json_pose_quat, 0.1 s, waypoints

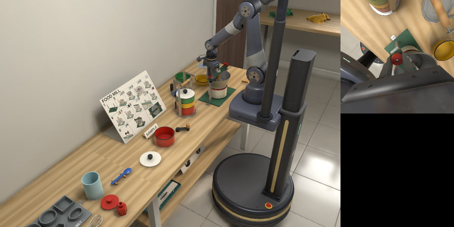R 382 -14 206, 0 0 -100, 92 -39 0, 29. Base. Camera -469 1530 1182, 50 -64 -59, -81 -59 -5
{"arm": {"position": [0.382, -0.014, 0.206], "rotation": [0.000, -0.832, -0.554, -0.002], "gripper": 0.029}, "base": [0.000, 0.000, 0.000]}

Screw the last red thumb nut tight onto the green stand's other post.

{"arm": {"position": [0.383, -0.014, 0.207], "rotation": [0.005, -0.906, -0.422, -0.002], "gripper": 0.000}}
